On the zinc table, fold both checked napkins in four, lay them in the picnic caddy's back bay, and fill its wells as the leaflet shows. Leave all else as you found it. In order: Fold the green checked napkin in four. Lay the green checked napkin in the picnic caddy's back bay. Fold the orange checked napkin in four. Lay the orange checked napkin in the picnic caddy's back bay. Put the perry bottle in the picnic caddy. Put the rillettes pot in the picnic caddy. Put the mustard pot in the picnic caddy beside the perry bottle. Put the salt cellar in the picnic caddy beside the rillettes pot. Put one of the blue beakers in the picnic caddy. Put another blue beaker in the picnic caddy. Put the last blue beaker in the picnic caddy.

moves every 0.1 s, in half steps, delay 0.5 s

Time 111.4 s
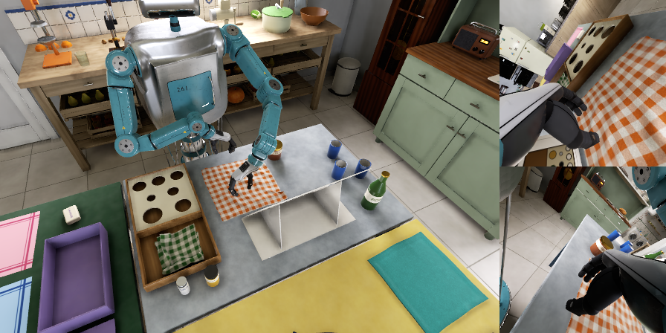C548 R476719477500600500597500525049t515515625i521578625m504579625e385686449 L499719419506599485588502547048t515485625i521422625m504422625e528656503

B530508497
B536509497
B533508498
B519505499
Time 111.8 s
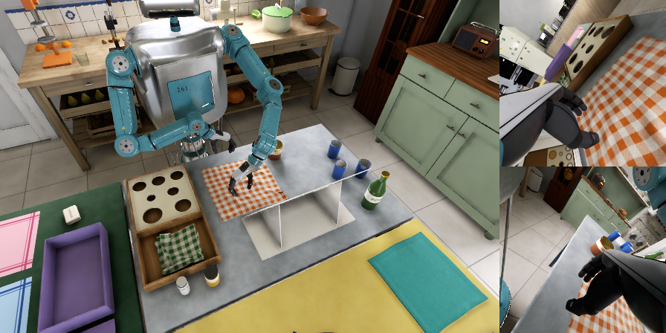C548 R476719477500600500597500525049t515515625i521578625m504579625e386686449 L499719419506599485588502547048t515485625i521422625m504422625e528656503

hold
hold
hold
hold
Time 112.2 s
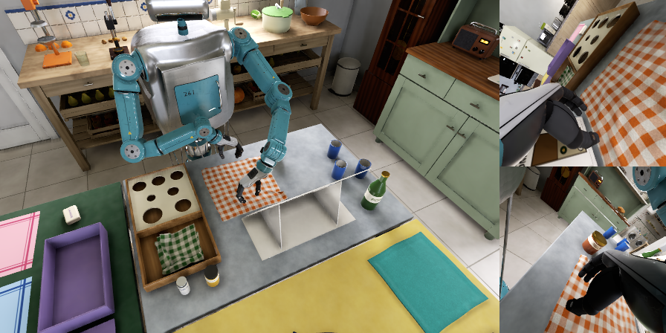C548 R486719467500600500597500524049t515515625i521578625m504579625e393686442 L509720409506599485589502546048t515485625i521422625m504422625e536656495

hold
hold
R500504502 L500502502
R499522506500498500500 L505522505500498500500
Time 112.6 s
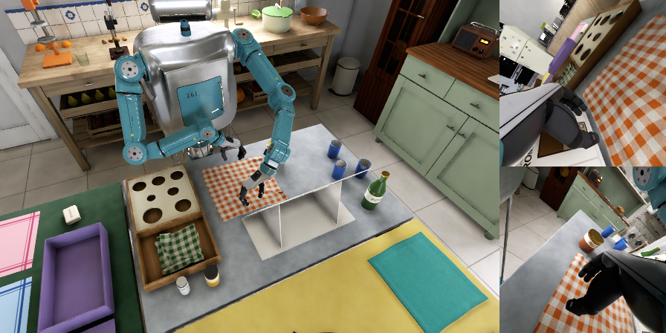C548 R487719466500600500597500524049t515515625i521578625m504579625e397686438 L510719408506599485589502546048t515485625i521422625m504422625e540656492

R498542510500496500500 L510542509500494500500
R496550509500496500500 L510550509500494500500
R497546503 L505546505
R498528501 L501530502
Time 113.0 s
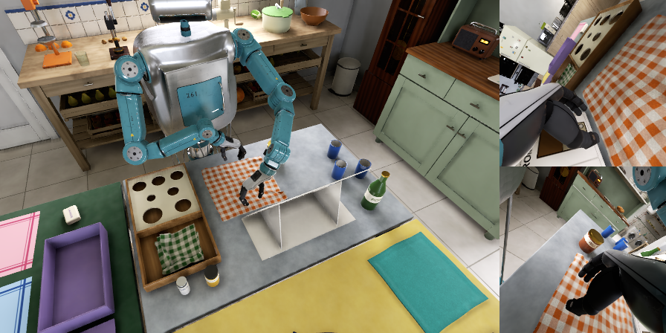C548 R487719465500600500597500524049t515515625i521578625m504579625e397686438 L510719408506599485589502546048t515485625i521422625m504422625e539656492

hold
hold
hold
hold
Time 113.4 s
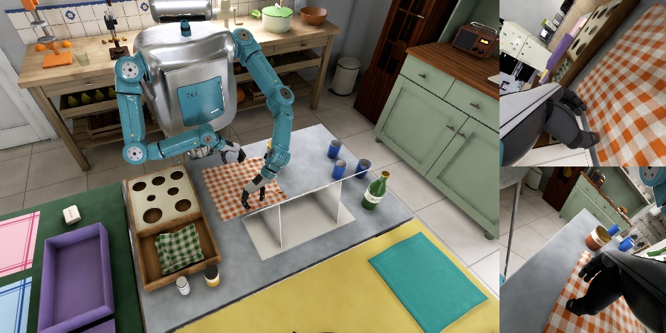C548 R487729467500600500596500526049t515515625i521578625m504579625e395687441 L512729409506599485587502549048t515485625i521422625m504422625e537661493

hold
L498500500
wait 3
R500502502
R500504502 L500504500
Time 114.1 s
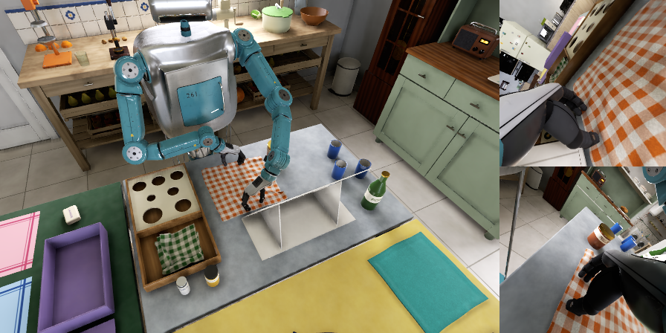C548 R487730467500600500596500526049t515515625i521578625m504579625e394688441 L512730409506599485587502549048t515485625i521422625m504422625e537661493

R500506500 L500506500
R500508500 L500508500
R500506500 L500510500
R500506500
Rt500501499 Lt500499500
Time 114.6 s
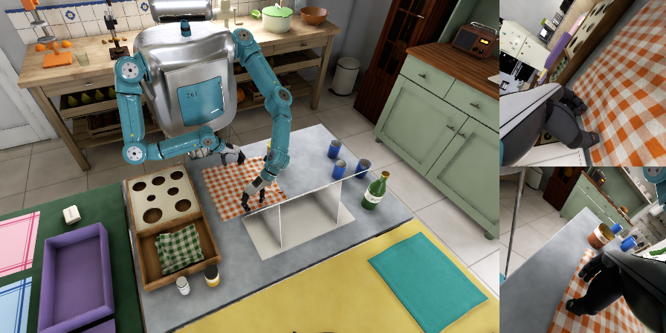C548 R487730467500600500596500526049t515515625i521578625m504579625e394688441 L512730409506599485587502549048t515485625i521422625m504422625e537661493

hold
hold
Rt500502500 Lt500498499
Rt500503500i500497500m500497500 Lt500496500i500503500m500503500
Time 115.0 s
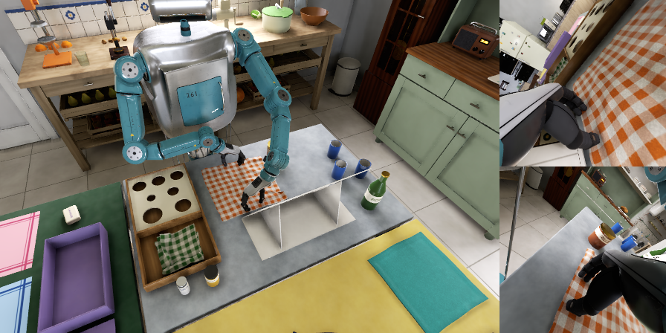C548 R487731467500600500596500526049t515514625i521578625m504579625e394688442 L511730409506599485587502549049t515486625i521422625m504422625e536662492

Rt500505500i500495500m500495500 L504508501t500494500i500505500m500505500
R499506498 Lm500505500
Ri500495500m500495500 Li500505500m500505500
R499508498t500504500i500495500m500495500 Lt500495500i500504500m500505500
Rm500495500 Li500504500m500505500
Ri500495500m500495500 Lt500495500i500504500m500505500
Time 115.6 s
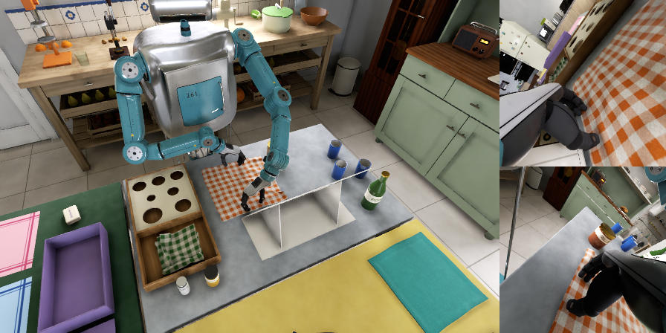C548 R487731468500600500596500526046t515516624i521577625m504577625e394688442 L511730409506599485587502549048t515485624i521423625m504423625e536662492

Rt500503500i500496500m500495500 Lt500494500i500504500m500505500
Rt500504500i500496500m500495500 Li500504500m500505500
R498506500i500496500m500495500 Lt500494500i500505500m500505500
Rt500504500i500496500m500495500 L500506502t501493500m500505500
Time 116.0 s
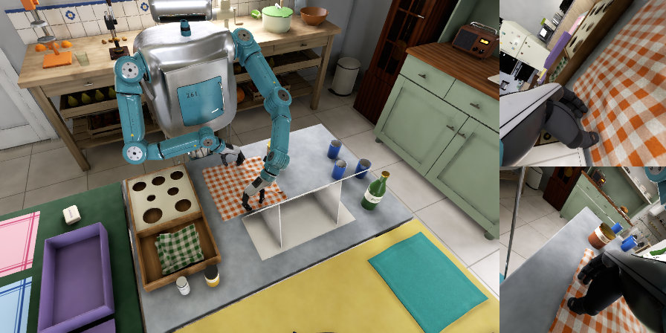C548 R487731467500600500596500526036t515519624i521571625m504571625e394688442 L512730409506599485587502549039t515483625i521428625m504430625e536661492

Rt500504500i500496500m500495500 L501508502t501493500i500505500m500505500
R499508498i500496500m500495500 Lt501493500i500505500m500505500
Rt500504500i500496500m500495500 Lt501492499i500505500m500505500
Ri500496500m500495500 Lt501492499i500505500m500505500
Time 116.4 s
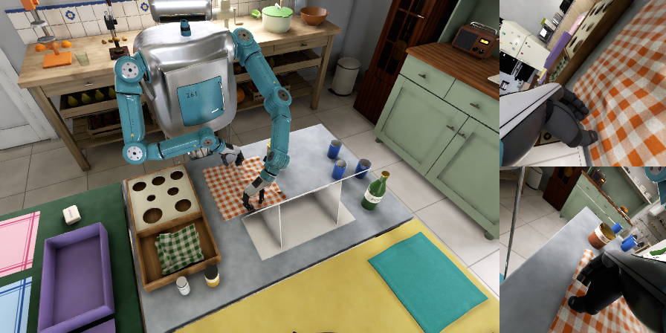C548 R487731467500600500596500526028t515522624i521566625m504565625e395688442 L512730409506599485587502549031t514480625i521432625m504436625e536662492

Rt500504500i500496500m500495500 Lt501493500i500505500m500505500
Rt500504500i500496500m500495500 Lt500495500i500505500m500505500
Rt500504500i500496500m500495500 Lt500495500i500506500m500505500
Rt500504500i500496500m500495500 Lt500494500i500506500m500506500
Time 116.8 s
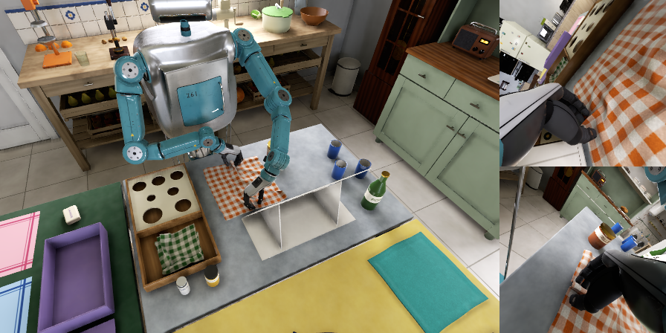C548 R487731467500600500596500526019t515525624i521561625m504559625e394688442 L512730409506599485587502549020t514475625i521437625m504442625e536662492

R498506500t500504500i500496500m500495500 Lt500494500i500506500
Rt500504500i500496500 Lt500495500i500507499
R498508500t500504501i500496500 Lt500493499i500507498
Rt500504500i500496499 L503510503i500505499
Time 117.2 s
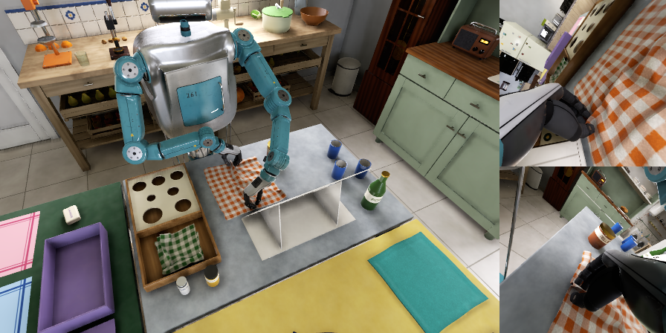C548 R487731467500600500596500526011t515529624i521556625m504553625e394688442 L511730409506599485587502549008t515467625i521442626m504447626e536662492

Rt501505500 Lt501492498i500506498m500504498
Rt501504499m500498499 Lt501487496i499510497m500506497
Rt501509497i499495498m500496498 Lt502483494i499511495m501507496
R500508500t502514496i499491497m501495497
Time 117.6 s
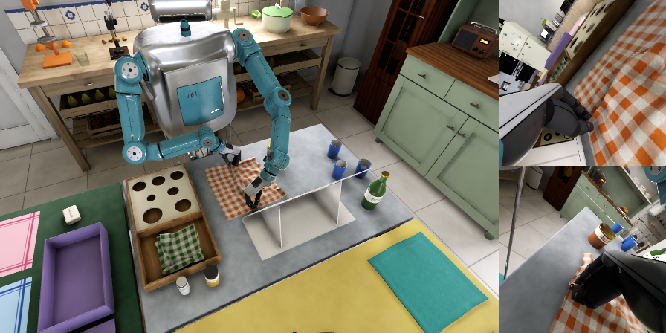C548 R487731467500600500596500526001t515533624i521551625m504547625e394688442 L511730409506599485587502549000t515463625i521448626m504451626e536662492

Rt502515495m501495497
hold
Ri499491496
hold
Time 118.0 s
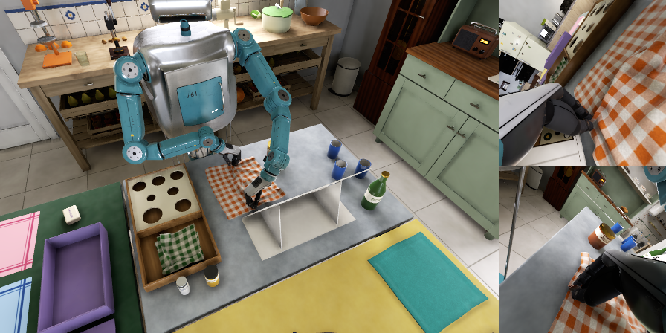C548 R487731467500600500596500526000t514534625i521549625m504548626e394688442 L512730409506599485587502549000t515462625i521449626m504452626e536662492

hold
hold
hold
R500490498501498502500 L505494505497500497500
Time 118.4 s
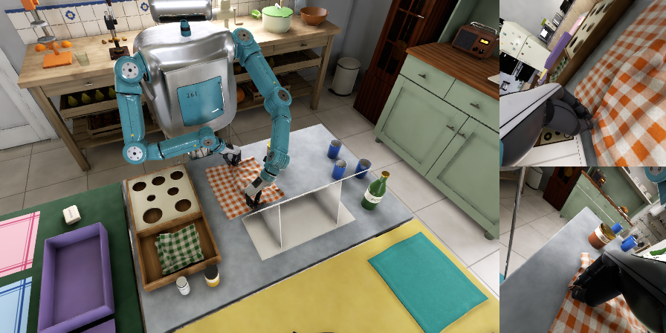C548 R487731467500600500596500526000t514535624i522548625m505547625e395688442 L512730409506599485587502549000t516461625i522449626m505453626e536662492

R503474497503498503500 L506478510489498493500
R509452496506500501500m500494497 L506456510481498492500
R509444498507500504500 L505446514479500491500t500489496i498509497m500504498
R509448498505500503500 L506450512481500492500t500492498i498507498m500502499
R507462497505500503500 L504464509487500495500
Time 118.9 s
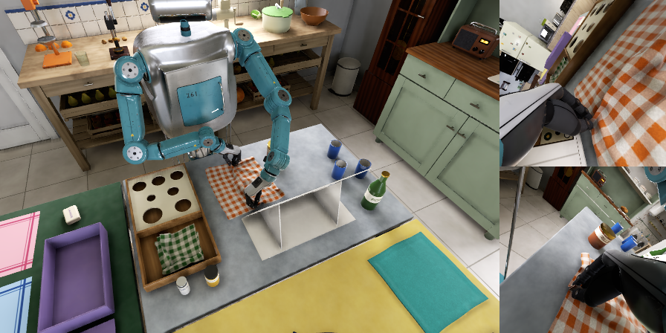C548 R487731467500600500596500526000t515535624i523548625m505548625e395688442 L512730409506599485587502549000t516461625i522449626m505453626e536662492

R504480499 L501482504493500496500
Lt500491497
R500500500
L500500500
